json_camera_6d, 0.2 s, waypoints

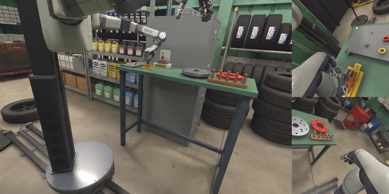R 185 -323 596, -5 93 38, 97 -3 22, 96, tips 15 -12 123, 21 106 124, 4 106 125, -13 107 122, -28 104 102. L 19 -301 1241, -5 93 38, 93 -9 36, 3, tips 18 -33 106, 18 -58 108, 7 -45 63, -10 -43 56, -22 -41 51. Base. Camera 1129, 5 -93 -38
{"right": {"position": [0.185, -0.323, 0.596], "rotation": [-0.220, -0.378, 0.899, 0.974, -0.035, 0.224], "gripper": 0.096, "thumb": [0.015, -0.012, 0.123], "index": [0.021, 0.106, 0.124], "middle": [0.004, 0.106, 0.125], "ring": [-0.013, 0.107, 0.122], "little": [-0.028, 0.104, 0.102]}, "left": {"position": [0.019, -0.301, 1.241], "rotation": [-0.373, -0.368, 0.852, 0.926, -0.095, 0.364], "gripper": 0.003, "thumb": [0.018, -0.033, 0.106], "index": [0.018, -0.058, 0.108], "middle": [0.007, -0.045, 0.063], "ring": [-0.010, -0.043, 0.056], "little": [-0.022, -0.041, 0.051]}, "base": [0.000, 0.000, 0.000]}

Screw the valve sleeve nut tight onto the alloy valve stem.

{"right": {"position": [0.185, -0.324, 0.596], "rotation": [-0.220, -0.378, 0.899, 0.974, -0.035, 0.224], "gripper": 0.096, "thumb": [0.015, -0.012, 0.123], "index": [0.021, 0.106, 0.124], "middle": [0.004, 0.106, 0.125], "ring": [-0.013, 0.107, 0.122], "little": [-0.028, 0.104, 0.102]}, "left": {"position": [0.020, -0.301, 1.241], "rotation": [-0.413, -0.363, 0.835, 0.909, -0.111, 0.401], "gripper": 0.002, "thumb": [0.018, -0.032, 0.106], "index": [0.018, -0.059, 0.108], "middle": [0.007, -0.045, 0.063], "ring": [-0.011, -0.042, 0.056], "little": [-0.021, -0.041, 0.052]}, "base": [0.000, 0.000, 0.000]}
